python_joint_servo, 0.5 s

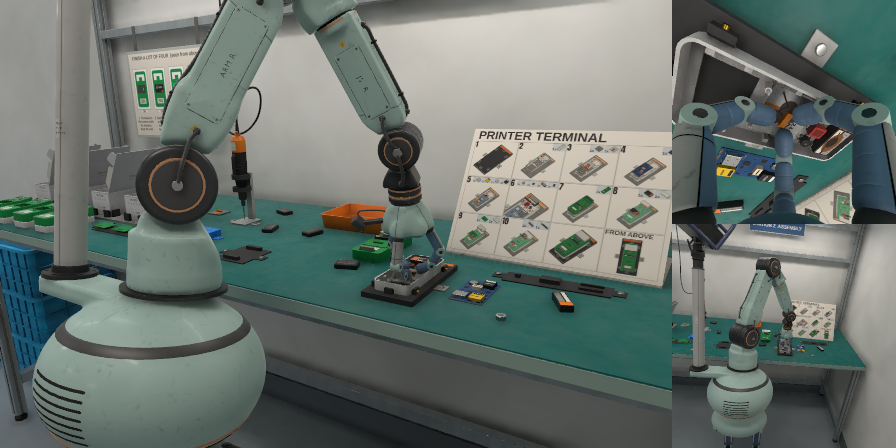R joints 42 16 129 34 23 -72, 288 -246 821, 16 0 -99, 99 0 16, 19, tips 0 -17 132, 15 9 133, -15 9 133. Torso joints 191. Base. Camera -577 -651 1172, 81 54 -25, 55 -84 -4
arm.servo_j([0.727, 0.283, 2.255, 0.594, 0.405, -1.251])
arm.gripper.move(0.019)
arm.move_thumb(0.000, -0.017, 0.132)
arm.move_index(0.015, 0.009, 0.133)
arm.move_middle(-0.015, 0.009, 0.133)
torso.move(0.191)
base.move(0.000, 0.000, 0.000)

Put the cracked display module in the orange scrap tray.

arm.servo_j([0.724, 0.286, 2.256, 0.601, 0.400, -1.256])
arm.gripper.move(0.010)
arm.move_thumb(0.000, -0.009, 0.132)
arm.move_index(0.013, 0.008, 0.132)
arm.move_middle(-0.012, 0.007, 0.132)
